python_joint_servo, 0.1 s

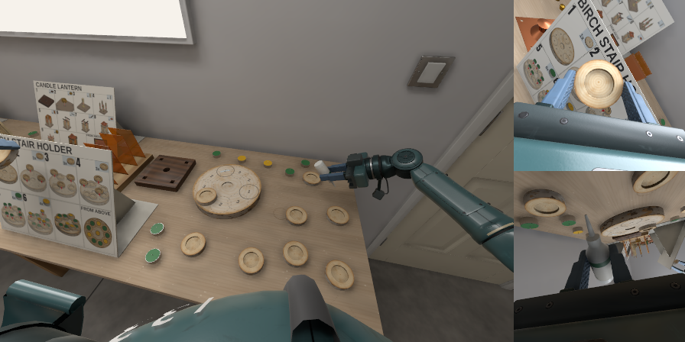R joints 55 35 -57 69 112 -56 -66, 595 -107 123, 21 83 -52, -97 25 0, 29. L joints 97 123 -92 112 -121 46 57, 329 674 275, 68 48 -56, 71 -64 31, 69. Torso joints 429. Base. Head 12 42. Camera 111 17 543, 72 15 -67, 20 -98 0
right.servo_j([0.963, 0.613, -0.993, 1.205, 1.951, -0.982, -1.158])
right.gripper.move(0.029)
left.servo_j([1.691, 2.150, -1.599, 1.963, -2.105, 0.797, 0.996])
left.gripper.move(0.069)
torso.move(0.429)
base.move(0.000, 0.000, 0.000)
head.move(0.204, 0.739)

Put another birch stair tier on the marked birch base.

right.gripper.move(0.000)
left.servo_j([1.669, 2.049, -1.500, 1.968, -2.027, 0.874, 0.935])
left.gripper.move(0.055)
